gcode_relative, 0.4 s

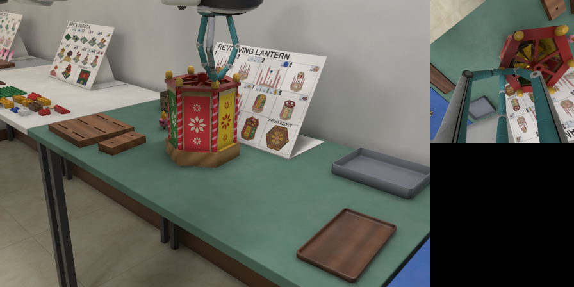R 463 -429 240, 0 0 -100, 99 13 0, 1, tips 0 -6 199, 6 4 198, -6 4 198. Base. Camera -459 -789 448, 87 34 -36, 37 -93 1

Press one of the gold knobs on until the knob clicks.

G91 G1 X40.0 Y-11.5 Z20.6 A0.0 B0.0 C0.0 S0.0
M100 (base) -0.1 -0.1 0.0
